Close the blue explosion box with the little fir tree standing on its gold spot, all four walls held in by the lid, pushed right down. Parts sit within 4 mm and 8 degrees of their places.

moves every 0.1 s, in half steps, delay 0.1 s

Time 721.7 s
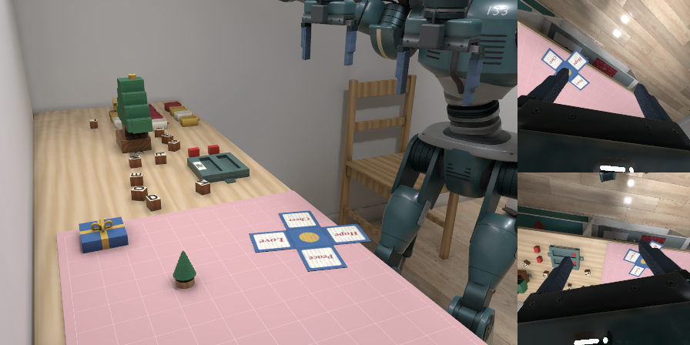C521 R539539530500600500572500430110e518496600 L575544454500600500571500429110e647498437

hold
B501502498
B505506491
B510511482
B514516473
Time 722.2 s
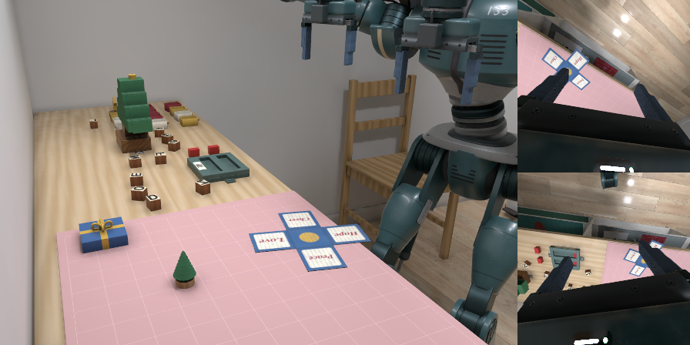C521 R539539530500600500570500429110e519496600 L573543454500600500570500428110e646498435

B518521465
B523525458
B526529452
B528531447
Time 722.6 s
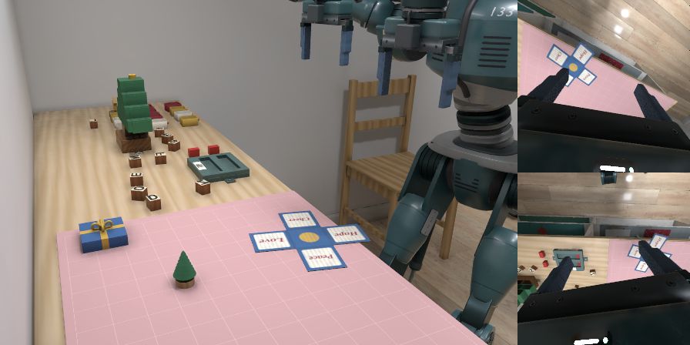C521 R537539528500600500562500421110e524496601 L563543449500600500561500421110e634498424

B530533444
B532534442
B532534442
B531533444
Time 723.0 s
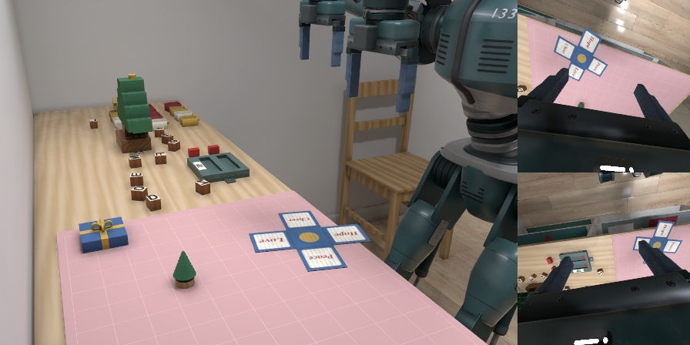C521 R534539527500600500547500412110e534496600 L546544444500600500546500411110e612498407

B529532446
B527530450
B524526455
B521522461
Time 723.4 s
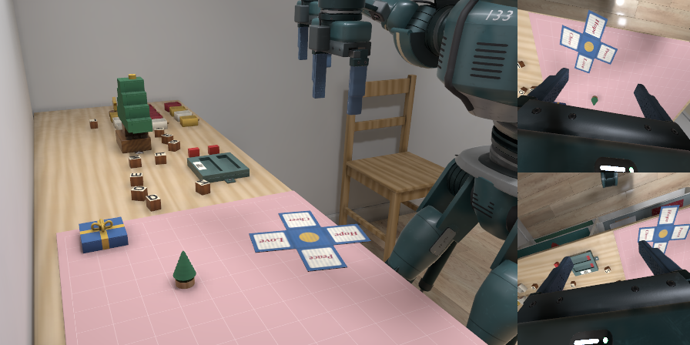C521 R531539525500600500533500405110e543496598 L529544441500600500532500405110e589498394

B516518469
B511514478
B507509487
hold
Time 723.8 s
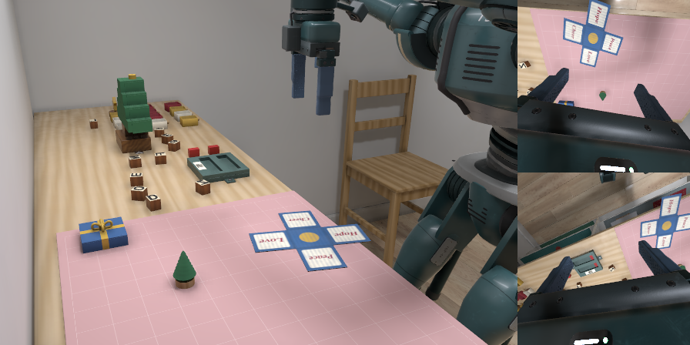C521 R529539525500600500524500403110e548496596 L520544441500600500523500403110e573498389

hold
hold
hold
hold
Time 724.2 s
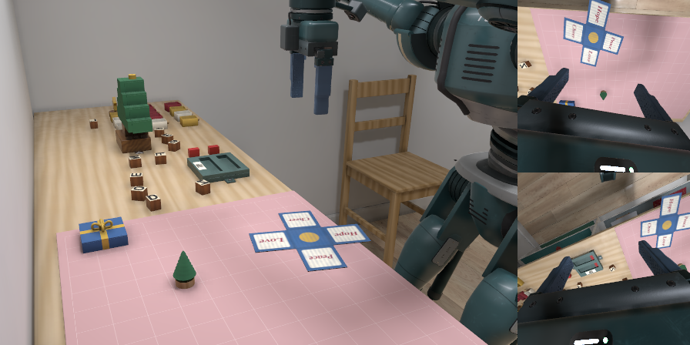C521 R529539525500600500524500403110e549496596 L520544442500600500523500403110e572498388

hold
hold
R500518487500512494460 L482512485496510509460
R499538474503528486460 L459526467490520520460
R497560456502544477460 L435538446482534532460
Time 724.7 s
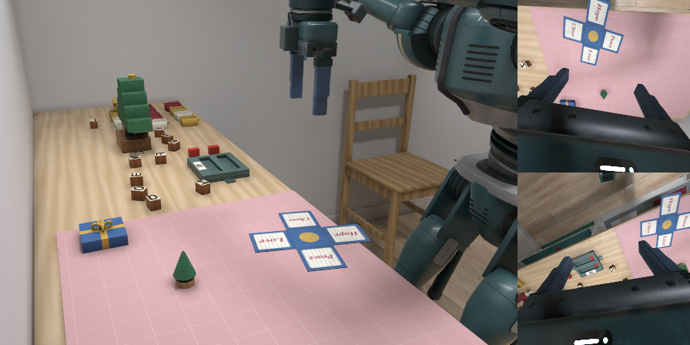C521 R529540524502600500521499402108e548496595 L519544440497600499520499402110e572499388

R498574444500554472460 L421540432476548540460
R497580439496560471460e462524458 L416532428469556542460e522518470
R496580437494560470460e468528467 L418524429465560542460e524514470
R496580437490560471460 L421512436459566540460e524514470
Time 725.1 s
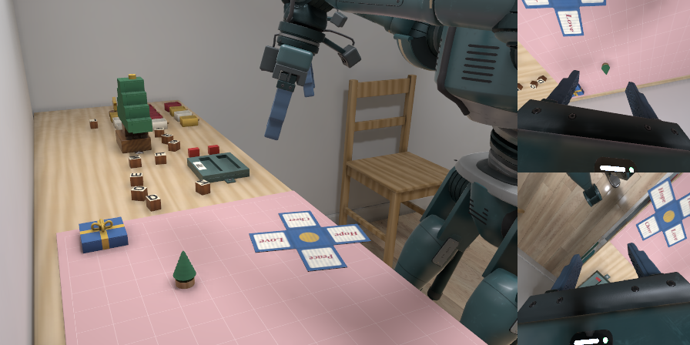C521 R528555513521598496482500402072e540500586 L503553427469594488490484402074e575503383

R495580434486560474468 L424504446454570538460e523516472
R493578433484562475500 L429496461450574537460e522516476
R491576433479562477500 L438492477446578535460e527514474
R490578430475562480500 L446488495444582535462e526512476
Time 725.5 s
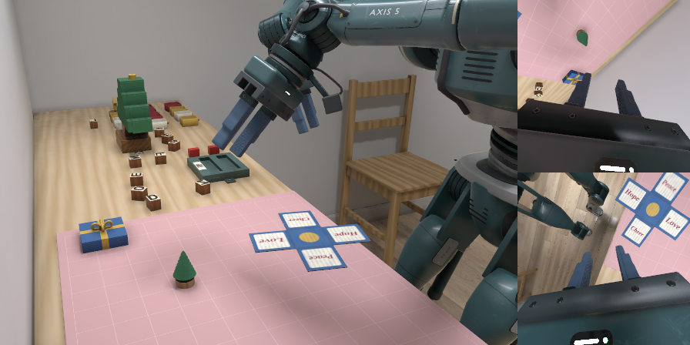C521 R527572498535590475440501420036e534510581 L487554415437576484454447429038e580506377

R487576431475560482500 L457486512442584534500e520510482
R485574432471560485500 L469488531441584531500e518502485
R482572434472560489500 L481492546442584530500
R485558448475548493500 L493496557443584528500
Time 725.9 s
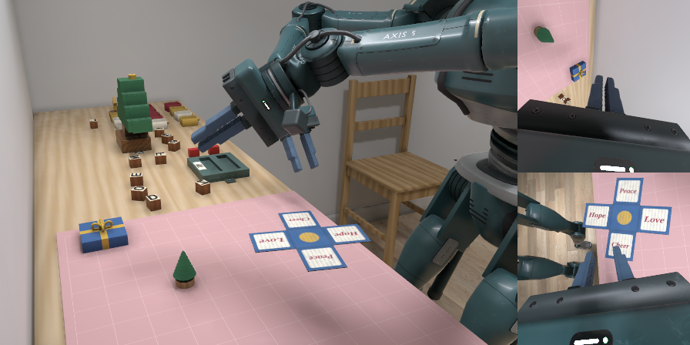C521 R525589483529578444411500455031e533522580 L477552417416554504446416494002e584508373

R489540462481534495500 L506502564445584526500
R492520480490520498500 L518510573449582523500
L528516574449582523500
L536524569449582522500e470412574
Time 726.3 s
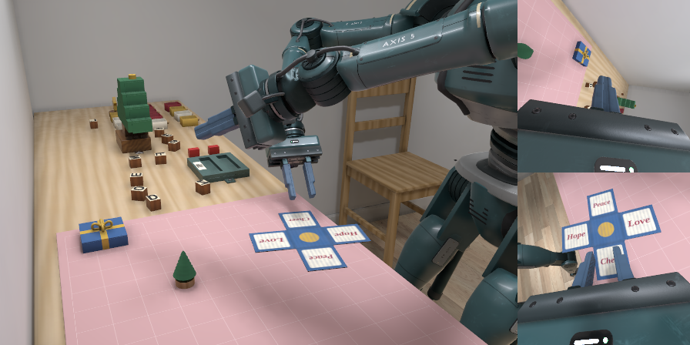C521 R522599474515568429402501481031e532530579 L478553431420547537479419555000e583500376

R499500502 L543532563451582518500e469444565
L550542555453580512500e473480543
L553548547452578508500e475496533
L552552539450578507500e471502536
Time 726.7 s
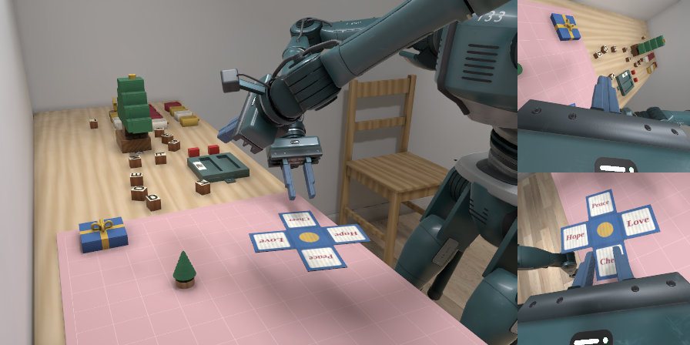C521 R522599475514568428402500481031e532530579 L487559445444556561532446578000e577488389

L551554530447582506500e467510537
L543558516441582504500e464516540
L532556501435580501500e459522547
L509546493428576499500e454524566
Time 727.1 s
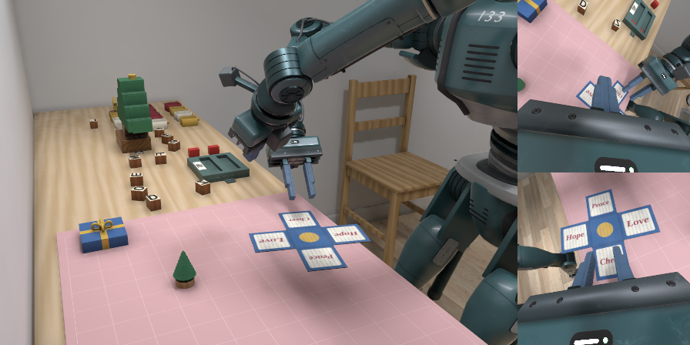C521 R522599475514568428402500481031e532530579 L498571451479579558577477559000e570490397

L485534488422566498500e449530584
L473530492430544497500e454536588
L471536498447522499500e463542576
L478562500470510500500e473562539
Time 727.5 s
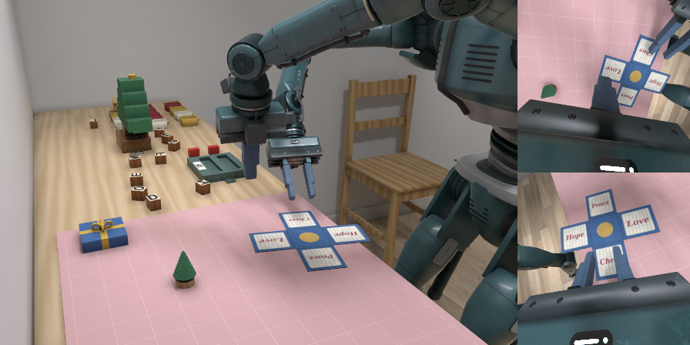C521 R522599475514568428402500481031e532530579 L496579449500599513597497523000e559496413

L491588501e480578503
L498588499499500502500e487572489
L500564500e493554489
L500534500
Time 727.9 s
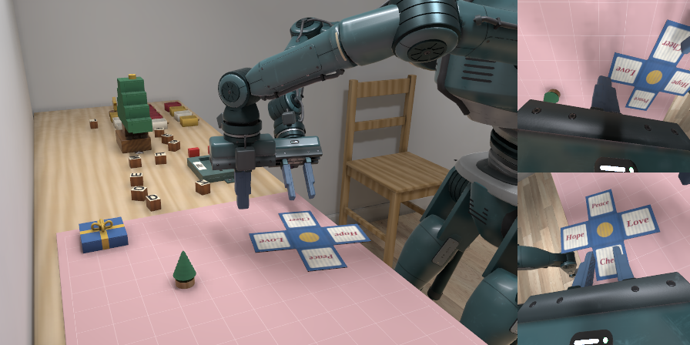C521 R522599475514568428402500481031e532530579 L493595449501600500598499519000e554511417

hold
hold
hold
R496520499 L500520500
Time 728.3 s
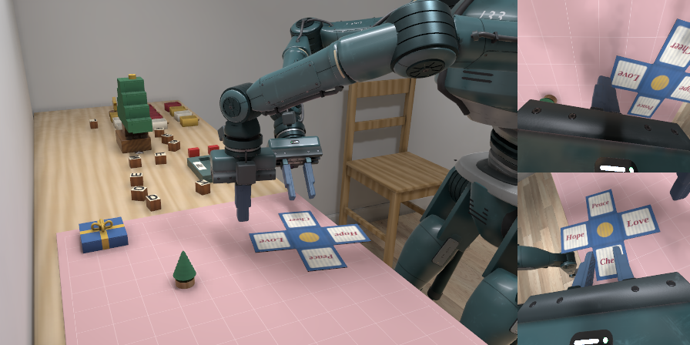C521 R522599475514568428402500481031e532530579 L493600449500600500598500519000e554515417

R490540498 L501542498
R490546498 L501556498e497544501
R494540500e500518494 L501552498e499548502
R497530501e500514494 L503538499
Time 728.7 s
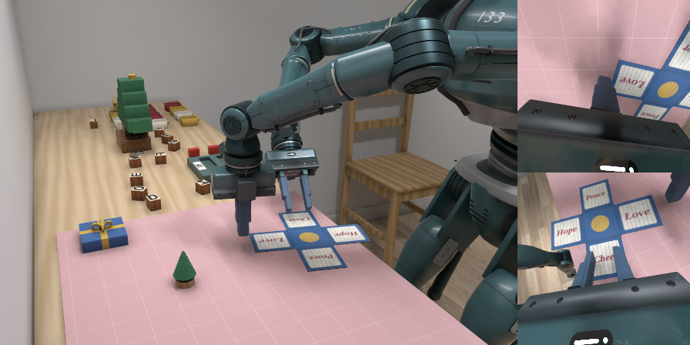C521 R521607474514568428402500481031e532535577 L493609449500600500598500519000e554521417

R500520500e501514496 L500522500
L500512500
hold
hold
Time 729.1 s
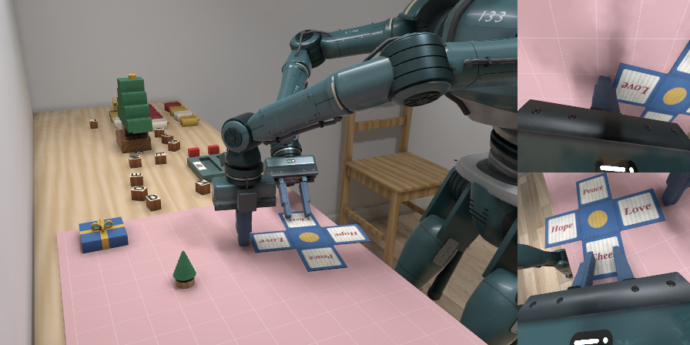C521 R520609474514568428402500481031e533538576 L494613449500600500598500519000e554525417

L509506504
L518506504
L519504505
L513502505
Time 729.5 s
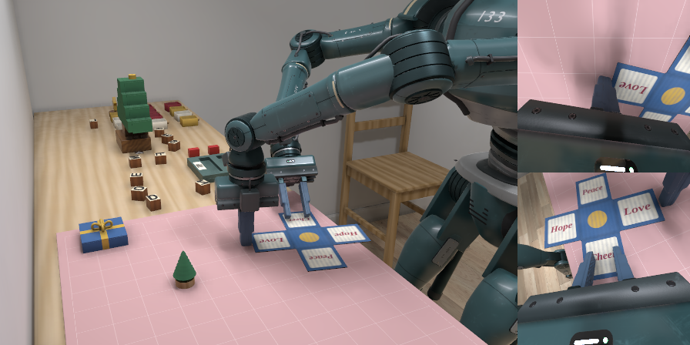C521 R520609474514568428402500481031e533538576 L495613449499600500598501519000e554524416

L507496503
L507488505
L507478505
L509472505
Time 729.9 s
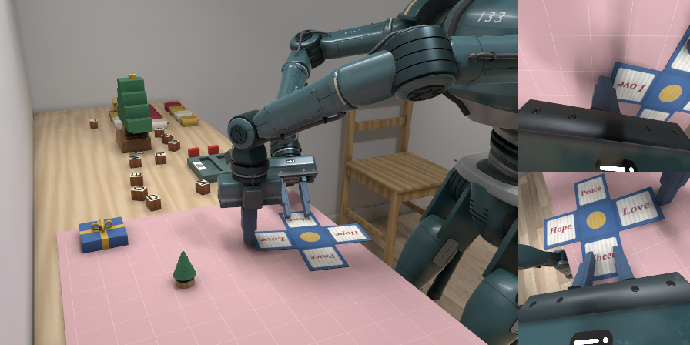C521 R520609474514568428402500481031e533538576 L496611449499600500598501519000e554523415

L512466507
L517462506
L522462508
L527464508
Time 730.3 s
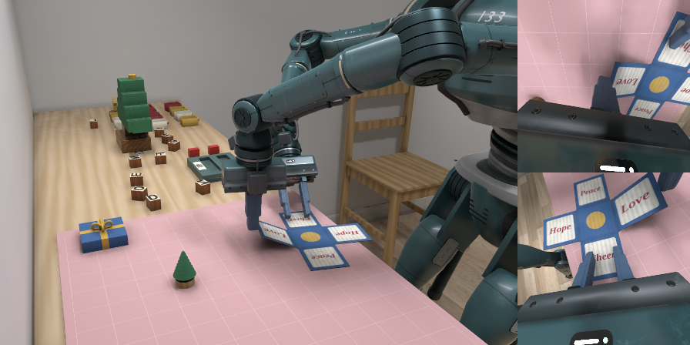C521 R520609474514568428402500481031e533538576 L499603450499600500598501519000e555517413

L533466508507500498500
L539472510515500499500
L547484511523502502500
L555496512526502503500
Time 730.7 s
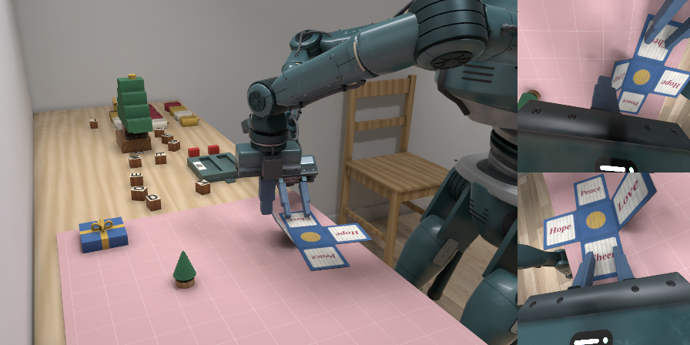C521 R520609474514568428402500481031e533538576 L506597451498600507598500519000e558510406

L557504519526500503500e529494445
L557512525522500504500
L554524520514500503500
L550536514
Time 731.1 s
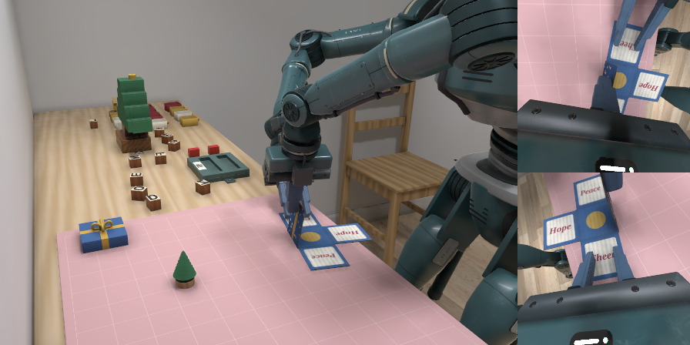C521 R520609474514568428402500481031e533538576 L518598456495597524598501519000e564509394

L538546508
L524548505
L510534502
L502516501
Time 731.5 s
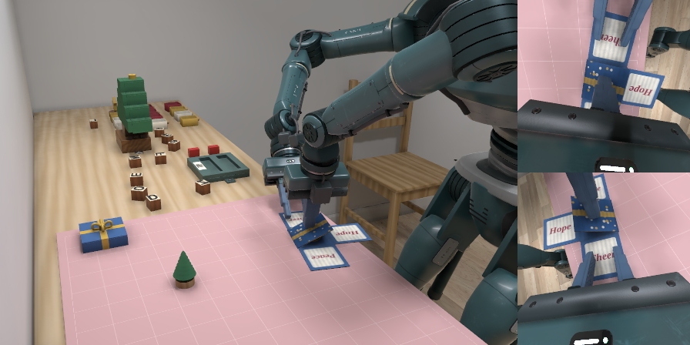C521 R520609474514568428402500481031e533538576 L526608458495597525598500519000e565512393

L498488499
L494462498
L484446496
L477442493
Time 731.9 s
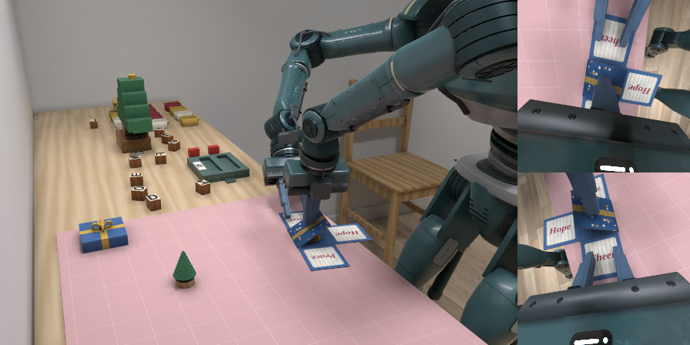C521 R520609474514568428402500481031e533538576 L525603457495597525598500519000e565511392

L465442485
L467452479
L516488491493500497500e502478505
L571526510484500496500e498466516
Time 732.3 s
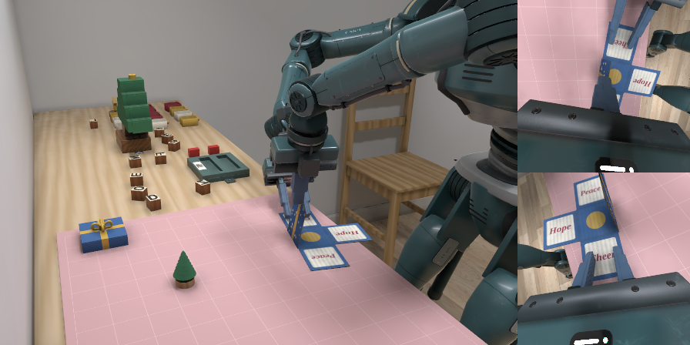C521 R520609474514568428402500481031e533538576 L519592454495597525598500519000e567507391

L597544519482500497500e490476526
L600546518482500496500e488498521
R502506501 L601546516482500496500e485518516
L598546518482500496500e480532520
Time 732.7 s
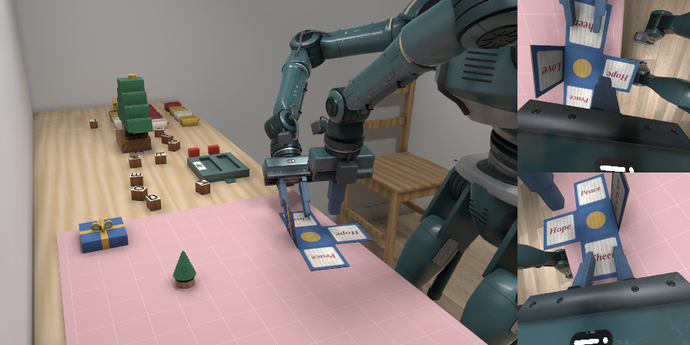C521 R520609474514568428402500481031e533538576 L540601458498599512598500518000e566503395

L587544518484500496500
L574544515486500497500
L542538507
L514526503
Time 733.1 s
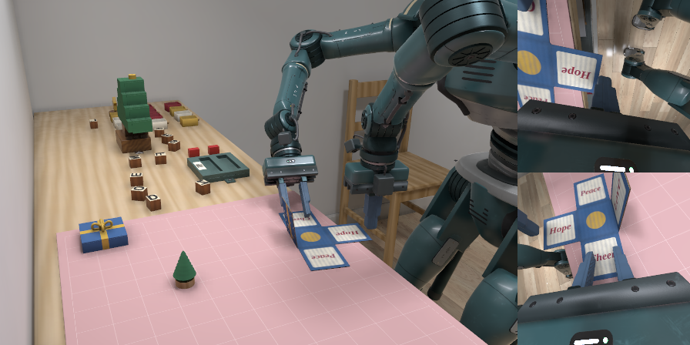C521 R520609474514568428402500481031e533538576 L557611461500600501598500518000e561509401

L502514501
hold
hold
L498500499
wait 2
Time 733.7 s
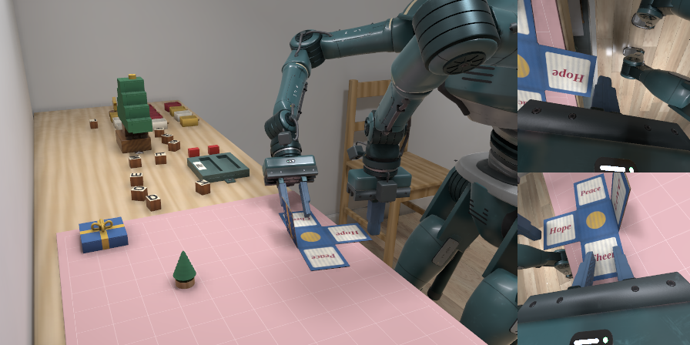C521 R520609474514568428402500481031e533538576 L558613461500600501598500518000e560511402

L489502500498496499500
L480502501
L485502501500496500500
L492500499
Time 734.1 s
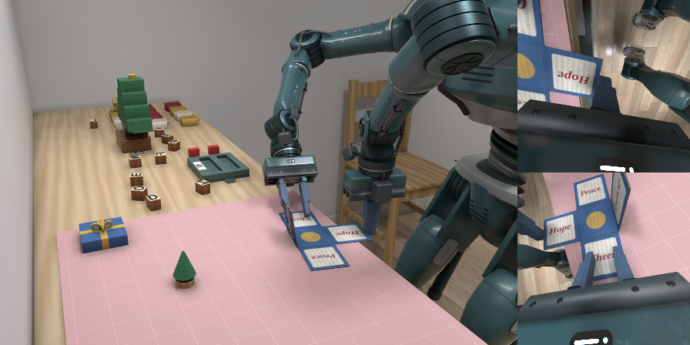C521 R520609474514568428402500481031e533538576 L556613462501600500598499520000e559512403

L492496499
L494490500
L494480500
L491472501
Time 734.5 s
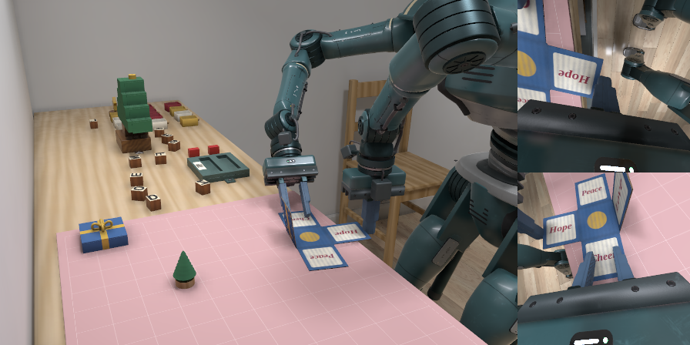C521 R520609474514568428402500481031e533538576 L556612461501600500598499521000e560511403

L485466499
L482462497
L475462497
L472462496502500501500
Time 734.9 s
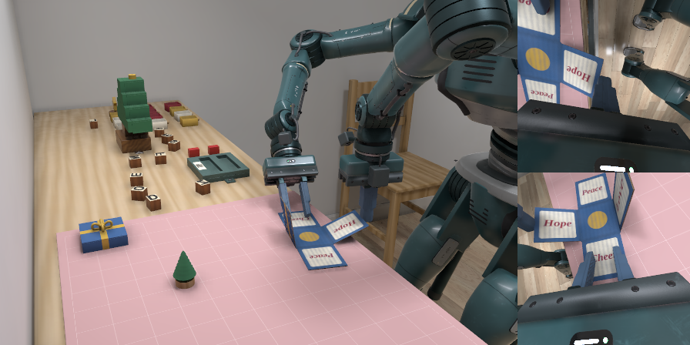C521 R520609474514568428402500481031e533538576 L553605461501600500598499521000e561507401

L466464494507500503500e517478478
L459466491515500506500
L452478491521500506500
L448492491524500505500
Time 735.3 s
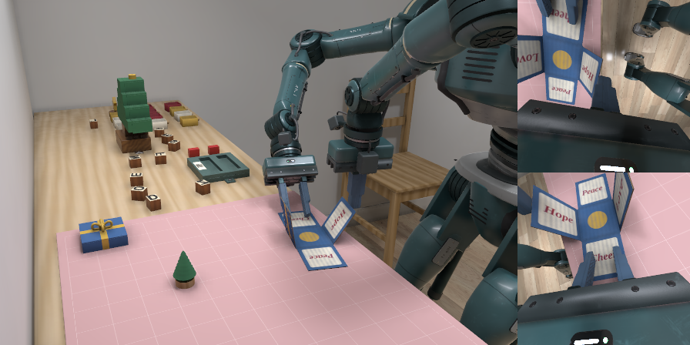C521 R520609474514568428402500481031e533538576 L546597460498600508598500521000e565503396

L439504497526500505500
L435514501524500505500
L439526498514500503500
L449538494
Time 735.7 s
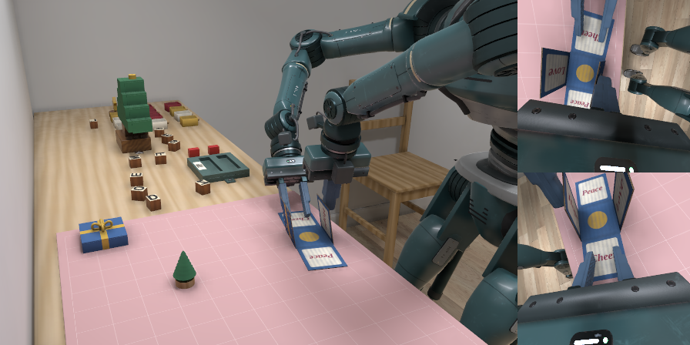C521 R520609474514568428402500481031e533538576 L533599459495597525598499521000e569509388

L464546493
L476546495
L486534497
L496516499
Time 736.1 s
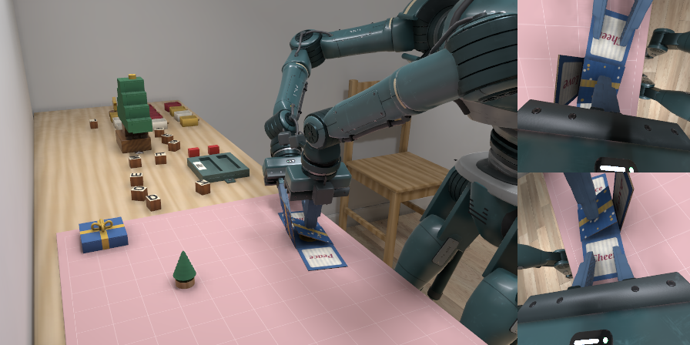C521 R520609474514568428402500481031e533538576 L525608458495597526598499521000e566517390

L500488500e503482499
L504462501
L514446503
L526442503
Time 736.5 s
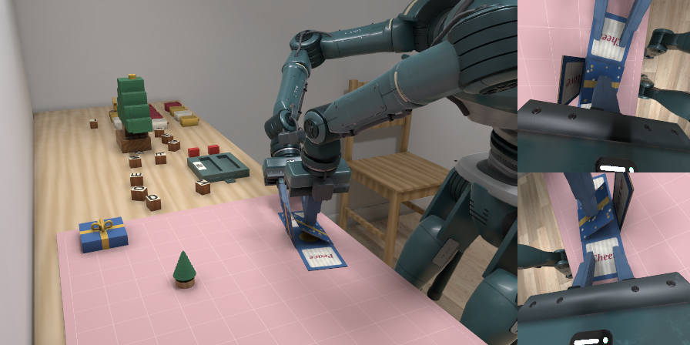C521 R520609474514568428402500481031e533538576 L526603458495597525598500521000e566515390

L537444499
L542448486500500500515
L521468450494500498500
L492492414488500498500
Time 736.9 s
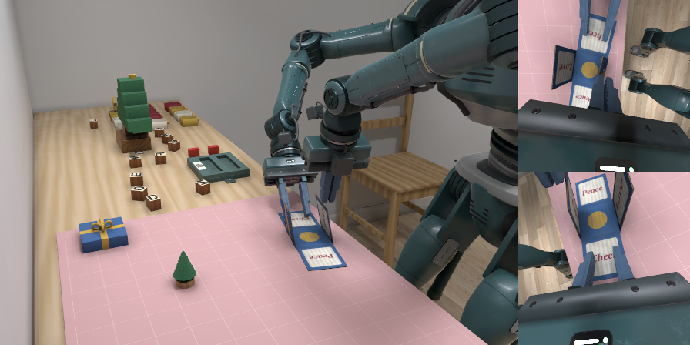C521 R520609474514568428402500481031e533538576 L534592456494597525598500521007e572507385

L481512397486500497500
L487528399484500496500e524502475
L499552412481500495500e509510488
L506572427477500493500e499538491
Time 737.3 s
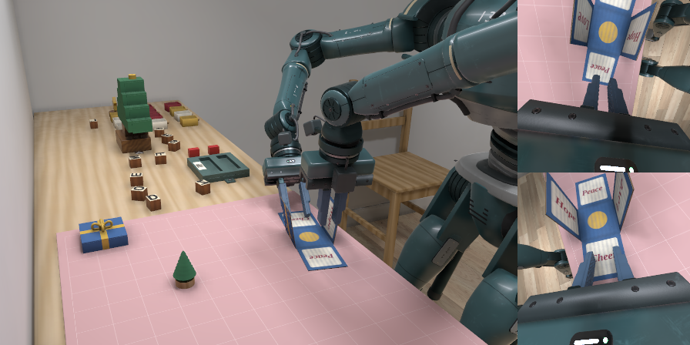C521 R520609474514568428402500481031e533538576 L531595434497599514598500521015e579507378

L510580444479500494500
L507570458484500498500e494540500
L505550476e499534497
L501530492e501530496
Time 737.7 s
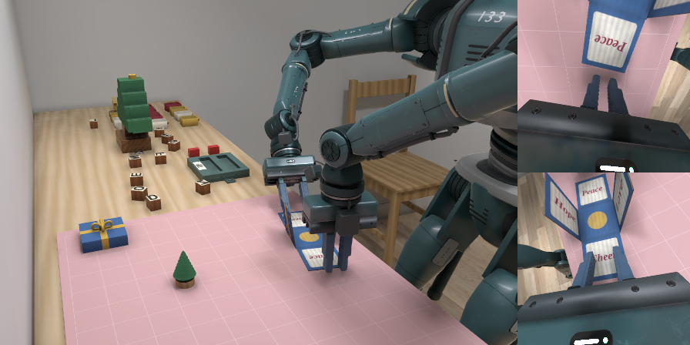C521 R520609474514568428402500481031e533538576 L533611423500600501598500521015e578515377

L498512499e501516498
hold
L500508500500500500500
hold
L499508504
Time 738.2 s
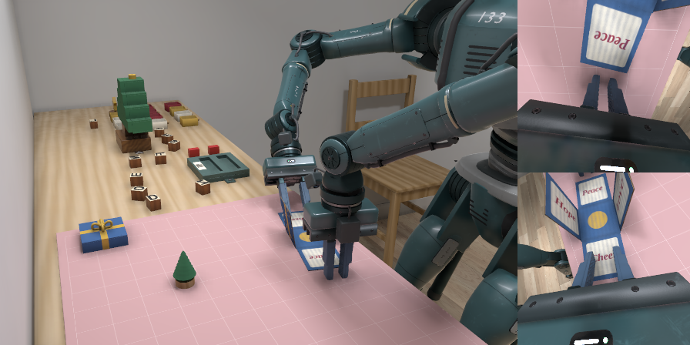C521 R520609474514568428402500481031e533538576 L533612423500600500598500521015e578519377

L492508516500502500500
L487506529
L489504530
L492502521
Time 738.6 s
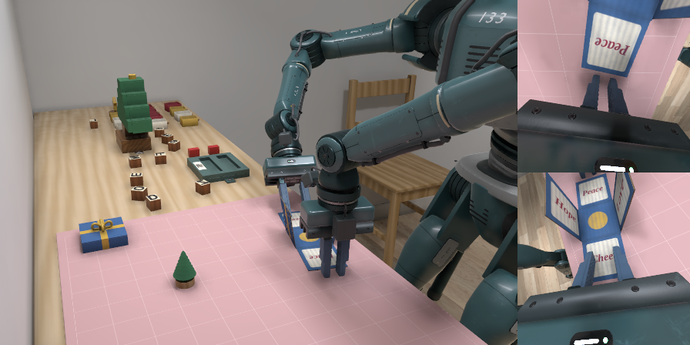C521 R520609474514568428402500481031e533538576 L532612425501600499598500520015e576519378

L498496512502502501500
L499488508
L497478507
L496470511
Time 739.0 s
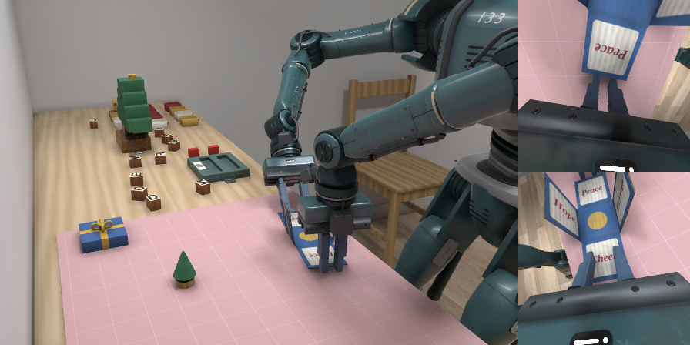C521 R520609474514568428402500481031e533538576 L532611426501600499598499519015e575519379

L496462516
L497460520
L495460524
L495462530504500501500
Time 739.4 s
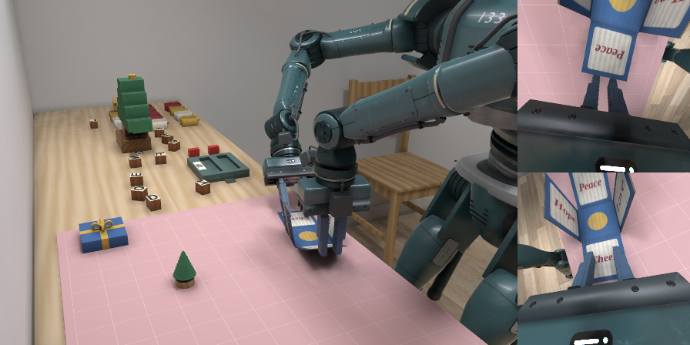C521 R520609474514568428402500481031e533538576 L531603429500600499598500519015e576515379

L494466534508500501500
L492472538514500503500
L490482543522500504500
L489494552526500505500
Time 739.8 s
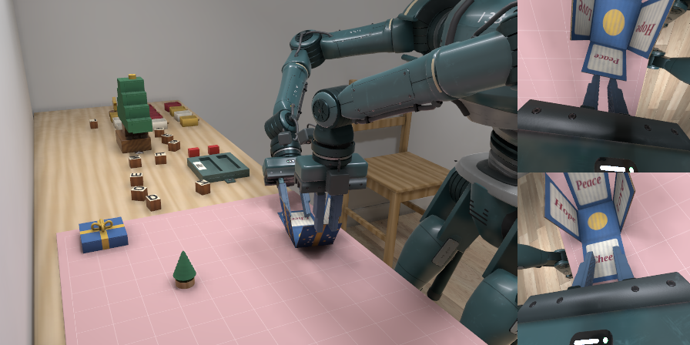C521 R520609474514568428402500481031e533538576 L530596436499600507598500519015e575513380

L490510556526500505500e492520505
L488522562524500505500
L489532558
L489540553504500500500
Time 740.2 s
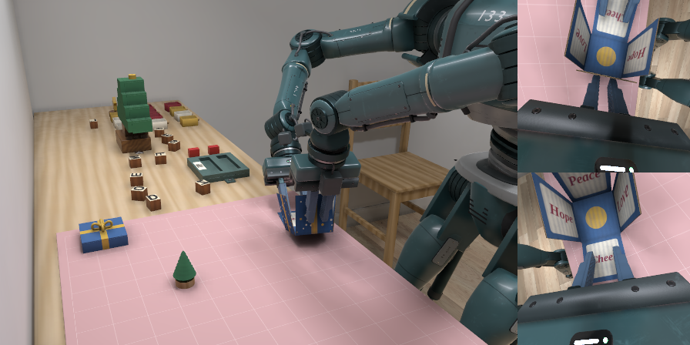C521 R520609474514568428402500481031e533538576 L527599449495597524598500519015e574517380

L489546553502500501500
L489550552
L494536532
L498518510
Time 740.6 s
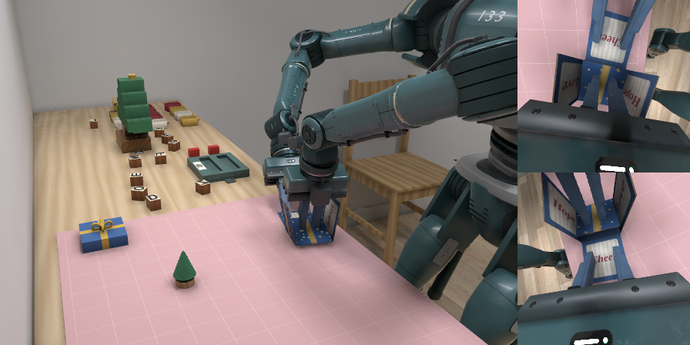C521 R520609474514568428402500481031e533538576 L525609460495597525598500519015e567523389

L500508500
hold
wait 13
L500500496
L502488488
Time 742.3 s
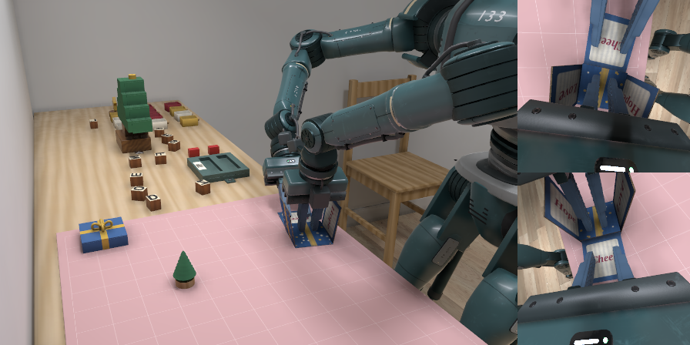C521 R520609474514568428402500481031e533538576 L525610460495597526598500519015e566525390

L504472478
L505460470
L504460465
L506468462
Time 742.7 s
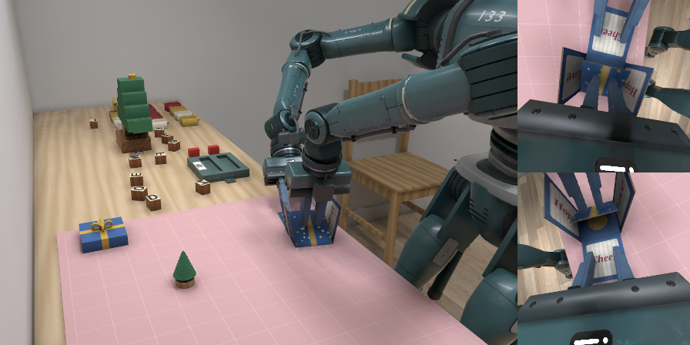C521 R520609474514568428402500481031e533538576 L526604455495597525598500519015e569522386

L507478458e525484473
L508490460e524486475
L506496468
L504500472
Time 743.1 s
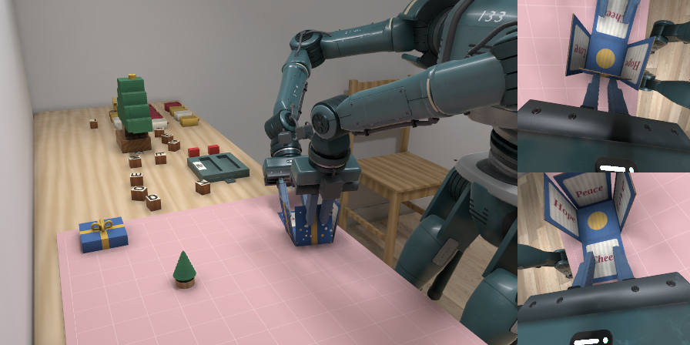C521 R520609474514568428402500481031e533538576 L528599447495597526598500520015e575518380

L505504474503500499540
L504512484523500502540
L501516492544500508540
L501518492553500511540
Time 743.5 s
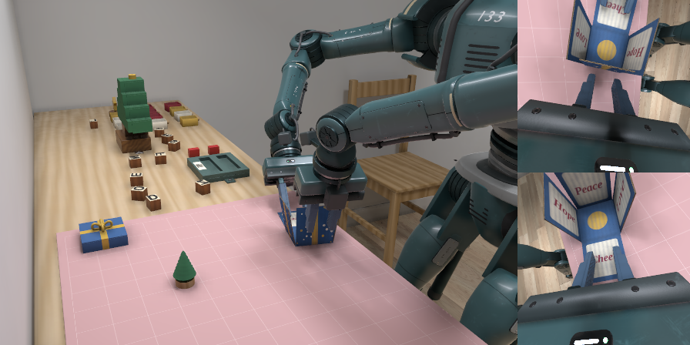C521 R520609474514568428402500481031e533538576 L529601443493593537598499519034e580520375

L501516492553500511540
L501516492554500510540
L499514491552500511540
L499512491543500510540
